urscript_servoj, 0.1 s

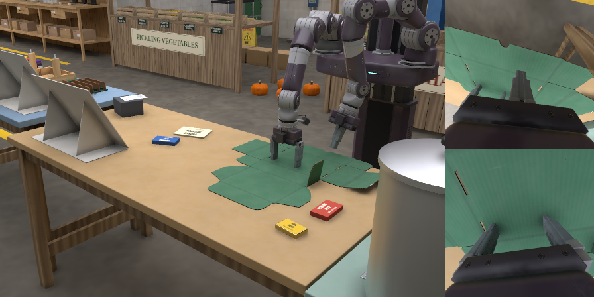R joints -17 79 3 67 0 31 17, 526 -45 15, 0 0 -100, -1 100 0, 93. L joints -26 47 35 112 1 -35 27, 358 48 52, 33 -15 -93, -1 99 -16, 0. Torso joints 790. Base. Camera 1794 865 662, -67 -65 -36, -69 72 0
servoj([-0.3005, 1.3817, 0.0491, 1.1629, -0.0017, 0.5467, 0.2951]) # right
rq_move(2) # right
servoj([-0.4482, 0.8167, 0.6055, 1.9545, 0.0210, -0.6076, 0.4667]) # left
rq_move(255) # left
set_torso([0.790])
set_base([0.000, 0.000, 0.0000])

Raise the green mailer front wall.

servoj([-0.2998, 1.4055, 0.0511, 1.1469, 0.0041, 0.5376, 0.2892]) # right
rq_move(1) # right
servoj([-0.5168, 0.8777, 0.7601, 1.9643, -0.0178, -0.9654, 0.6005]) # left
rq_move(254) # left
set_torso([0.789])
set_base([0.000, 0.000, -0.0001])
